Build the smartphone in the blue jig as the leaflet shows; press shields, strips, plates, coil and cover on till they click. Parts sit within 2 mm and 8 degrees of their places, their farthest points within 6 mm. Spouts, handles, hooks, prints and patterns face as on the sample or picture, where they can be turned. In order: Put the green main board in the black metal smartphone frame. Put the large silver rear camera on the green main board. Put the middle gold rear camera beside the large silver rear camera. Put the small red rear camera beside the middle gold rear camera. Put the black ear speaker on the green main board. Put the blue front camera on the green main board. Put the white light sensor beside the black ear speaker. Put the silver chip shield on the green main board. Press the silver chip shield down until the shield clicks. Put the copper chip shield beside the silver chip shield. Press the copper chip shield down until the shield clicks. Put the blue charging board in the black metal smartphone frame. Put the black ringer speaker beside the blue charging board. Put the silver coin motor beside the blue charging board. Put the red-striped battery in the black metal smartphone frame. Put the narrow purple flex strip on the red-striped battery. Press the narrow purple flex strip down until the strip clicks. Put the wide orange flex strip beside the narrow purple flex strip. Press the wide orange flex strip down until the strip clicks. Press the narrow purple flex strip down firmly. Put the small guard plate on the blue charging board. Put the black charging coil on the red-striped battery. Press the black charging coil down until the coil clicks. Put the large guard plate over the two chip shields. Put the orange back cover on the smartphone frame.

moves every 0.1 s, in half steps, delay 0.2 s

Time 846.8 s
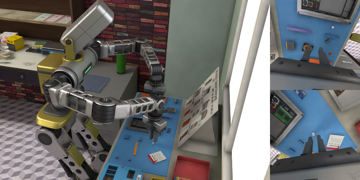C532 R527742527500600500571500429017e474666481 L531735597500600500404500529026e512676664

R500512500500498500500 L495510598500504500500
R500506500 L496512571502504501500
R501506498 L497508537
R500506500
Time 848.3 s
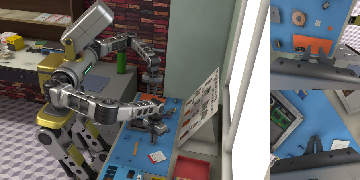C532 R528747528500600500571500430007e476669483 L529737623500600500405500532026e496676687

R504460537500472500500
R509458565500458500500
R513472590500452500500
R514492596500452500500
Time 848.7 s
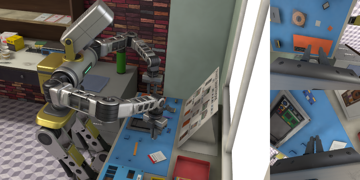C532 R528741533500600500580500440007e477667485 L529737623500600500405500532026e496676687

R511508578500452500500
R507516548500462500500
R502518520
R501514505
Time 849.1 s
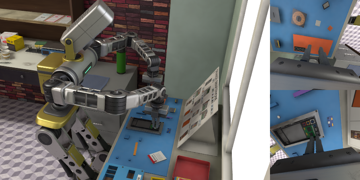C532 R531740551500600500596500471007e484668497 L529737623500600500405500532026e496676687

hold
R500502500500500500500
hold
hold
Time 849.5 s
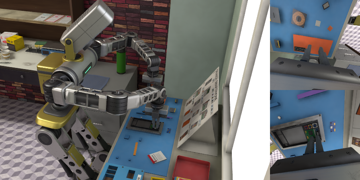C532 R531742552500600500597500475007e485669500 L529737623500600500405500532026e496676687

R501504498
R501508498
R500508500
R500504500
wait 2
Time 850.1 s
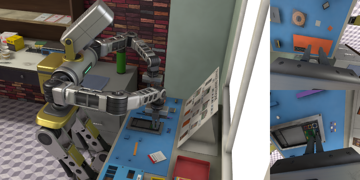C532 R531743552500600500597500475007e485670500 L529737623500600500405500532026e496676687

R500500500500500500503
hold
R500496500
R500490500
R489488503
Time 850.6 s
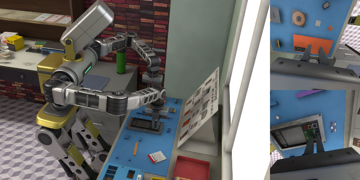C532 R531743552500600500597500475010e485670500 L529737623500600500405500532026e496676687

R468492507
R466502508
R481514505
R500516500
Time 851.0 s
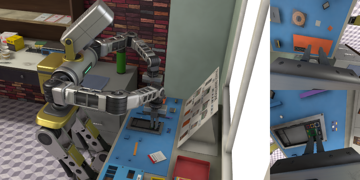C532 R527741553500600500597500475010e484669498 L529737623500600500405500532026e496676687

R513508498
R518502497
R518500497
R511496497
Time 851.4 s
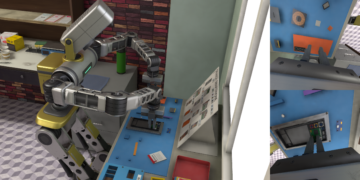C532 R528744553500600500597500475010e484670499 L529737623500600500405500532026e496676687

R503490499
R497484501
R497478501
R497482501
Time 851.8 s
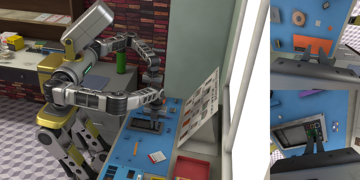C532 R529743553500600500597500475010e485670499 L529737623500600500405500532026e496676687

R500490500
hold
hold
hold
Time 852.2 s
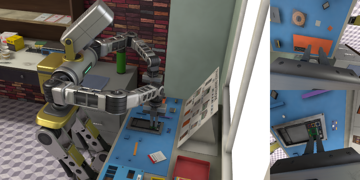C532 R529739553500600500597500475010e484668498 L529737623500600500405500532026e496676687

R502490469500530500508 L494492471
R504480436500558500500 L487488442e533494466
R508478405500572500500 L481504420e544498451
R508486397502572501500 L479528419
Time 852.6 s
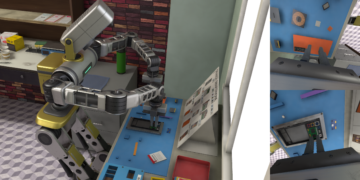C532 R529738549500600500592500462018e482667494 L528736619500600500405500532026e499676683

R510492390500572500500e462488441 L485546438
R509496388500572500500e464488450 L492548466
R509498388500572500500 L497538489
R511500389500572500500 L498524499
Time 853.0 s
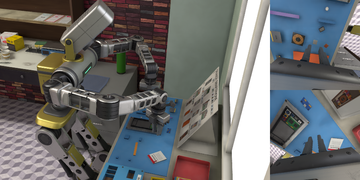C532 R531735529500600500565500424018e476665484 L525741606500600501405500532026e506678675

R511502389500572500500 L500514500
R509506392500572500500 L500510500
R506510409499570502500 L502506501
R505512434499566502500 L500506500
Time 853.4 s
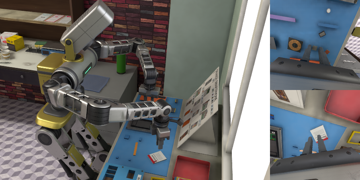C532 R533735505500600501517501402018e469665475 L524747604500600500405500532026e507681673

R504508465498542499500
hold
hold
hold
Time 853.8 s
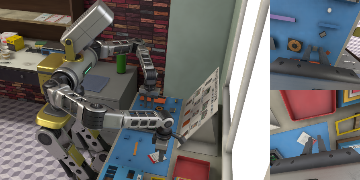C532 R534737490500600500472500404018e466666472 L524748604500600500405500532026e507681673

R502500501500500500500
L500504500500500500488
R500500500
hold
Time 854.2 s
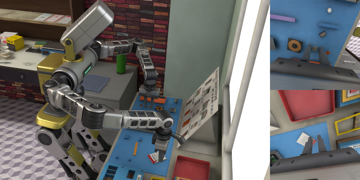C532 R534737491500600500473500404018e466666472 L524748604500600500405500532026e507681673

hold
L499502502
L499494502
L499482497
L504468472500498500500
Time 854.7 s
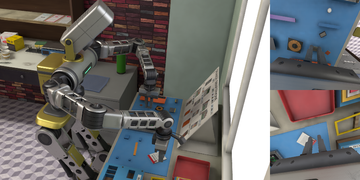C532 R534737491500600500472500404018e466666472 L524748604500600500405500532016e507681673

L507462444500496500500
R500500500 L510468418500496500500
L512480403500496500500
L512488394500496500500e535498398
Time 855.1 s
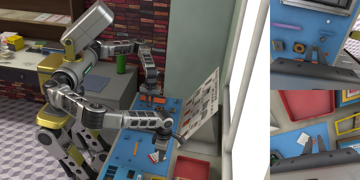C532 R534737491500600500472500404018e466666472 L526740594500600500405500530016e511680664

L514494391500496500500e528494394
L513498392498496499500
L511504396498496499500
L510510414498496499500
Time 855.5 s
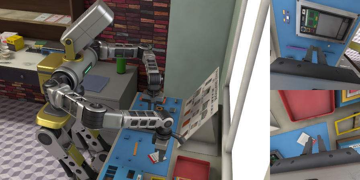C532 R534737491500600500473500404018e466666472 L528739571500600500404500527016e517679642

L508514438500496500500
L504516468
L501516489
hold
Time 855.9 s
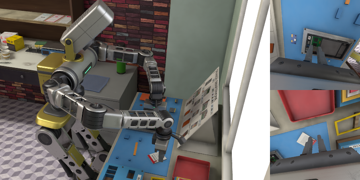C532 R534737491500600500473500404018e466666472 L530741557499600500403499525016e518681629

hold
hold
L500504500
L500506500
hold
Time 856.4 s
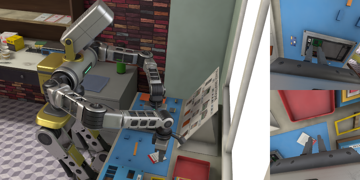C532 R534737491500600500473500404018e466666472 L530743557500600500403500525016e517682628

L500502500
hold
hold
hold
L500500500500498500503
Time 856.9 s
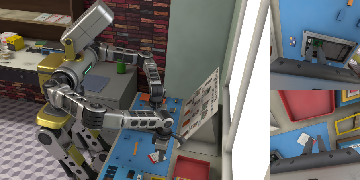C532 R534737491500600500473500404018e466666472 L530743557500600500403500525016e517682628

hold
L500498500
L500494500500502500500
L494494503
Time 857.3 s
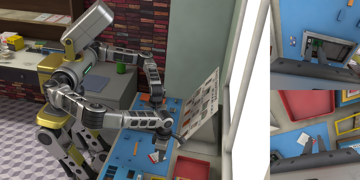C532 R534737491500600500473500404018e466666472 L530743557500600500403500524019e517682628

L482496508
L477502508
L486510504
L497516501
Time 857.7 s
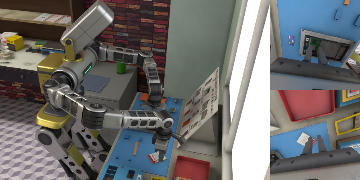C532 R534737491500600500473500404018e466666472 L527743558500600500403500525019e517682629

L499520502
L499526502500500500500
L498536503
L499528502
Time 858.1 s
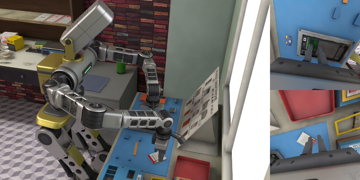C532 R534737491501600500473500404018e466666472 L526744558501600499403501525018e517683630

L499508502e500498500
L500492500e502486497
L500478500
L500472500
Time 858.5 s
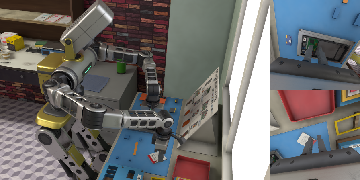C532 R534737491500600500472500404018e466666472 L526743558500600500403500525019e517682630

L500484500
hold
hold
L492492534500512500507
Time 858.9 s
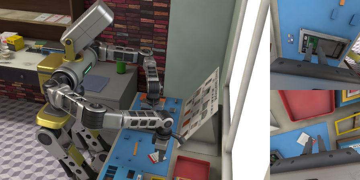C532 R534737491500600500473500404018e466666472 L526740558500600500403500525019e518680630

L483486571500522500500
L476488599500526500500
L471496610500528500500
L470502617500528500500
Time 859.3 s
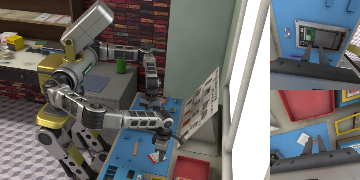C532 R534737491500600500473500404018e466666472 L523738571500600500407501537026e517679643

L469508618502528501500
L469514618502528501500e454496609
L472522613502528501500e445494609
L479528589501526503500
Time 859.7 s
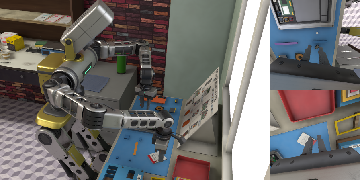C532 R534737491500600500473500404018e466666472 L518739592501600500415501553026e513679661

L484534560501524503500
L492528530500516500500
L497522510
L500514500
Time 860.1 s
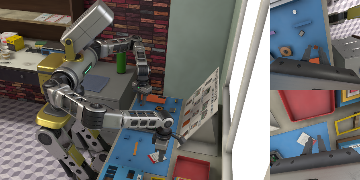C532 R534737491500600500473500404018e466666472 L514745610500600499427500568026e502680680

L501510498
L500506500
L500506500
hold
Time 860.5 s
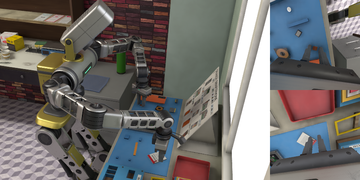C532 R534737491500600500472500404018e466666472 L514748610500600499427501569026e502680680

hold
L500504500500500500487
hold
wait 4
L500498500
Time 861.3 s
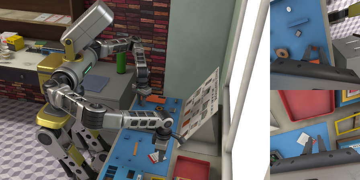C532 R534737491500600500473500404018e466666472 L514748610501600499427501569014e502681680

L500490500
L503476486500496500500
L511464460500486500500
L520464433500480500500
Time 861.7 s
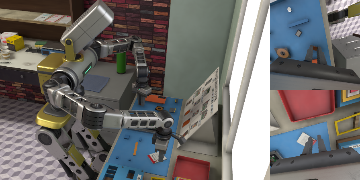C532 R534737491500600500473500404018e466666472 L514745609500600500427500568014e502680679

L526472411500476500500
L525482399500476500500
L527488396500478500500e543494396
L528492394500478500500
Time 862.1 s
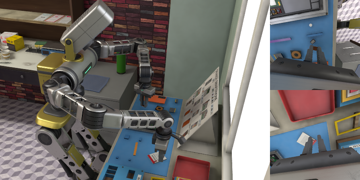C532 R534737491500600500473500404018e466666472 L518739591500600500416500555014e512679663

L528496394500478500500
L528500394500476500500
L527504396498476499500
L524508405498478499500
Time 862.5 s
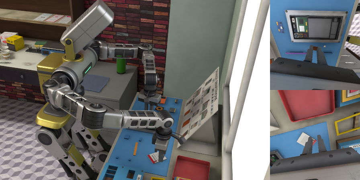C532 R534737491500600500473500404018e466666472 L523738572499600500409499542014e517679646

L519512426498478499500
L514514455499482497500
L508516482
L502514497
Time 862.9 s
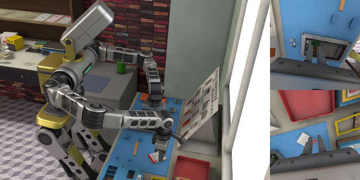C532 R534737491500600500473500404018e466666472 L528740553500600500403500525014e517681624

hold
hold
hold
L500506500
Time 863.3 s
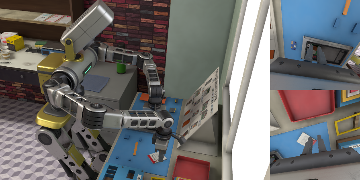C532 R534737491500600500473500404018e466666472 L528742552501600500403501525014e517682623

L500510500
L500510500
hold
hold
hold
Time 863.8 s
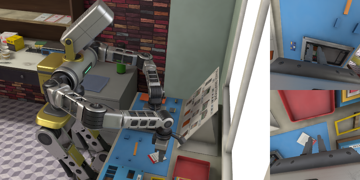C532 R534737491500600500473500404018e466666472 L528743552500600500403501525014e517683623

L500500500500500500503
hold
L500498500
L500494500
L495494501
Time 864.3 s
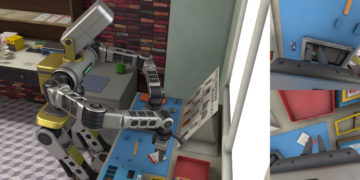C532 R534737491500600500473500404018e466666472 L528743552500600500403501525017e517683623

L481496505e502492508
L478502506
L487510502
L497518501
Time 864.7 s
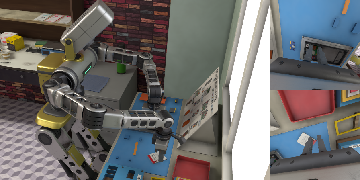C532 R534737491500600500473500404018e466666472 L526742553501600500403501525017e517682625

L499520502
L498526503
L498536503501500503500
L498530503
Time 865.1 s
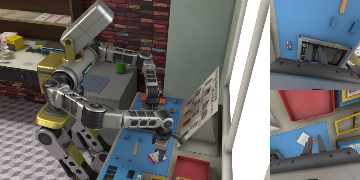C532 R534737491501600500473500404018e466666472 L525744553501600499403501525017e517682625

L499508502
L500492500
L500478500
L500472500
